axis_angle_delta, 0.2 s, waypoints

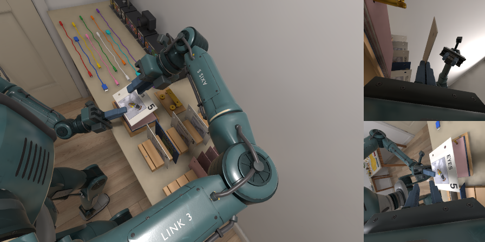R 385 68 246, -53 39 -76, 79 -10 -61, 26. L 347 99 129, 84 -44 32, -33 6 94, 1. Base. Camera 209 -249 665, 43 31 -85, 74 -65 14

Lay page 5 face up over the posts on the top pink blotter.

right position: -1.8 3.3 -3.0; rotation: -0.43 -0.89 0.14 3.7
left position: 0.5 0.2 -1.3; rotation: 0.05 1.00 -0.06 8.6; gripper: 0.0
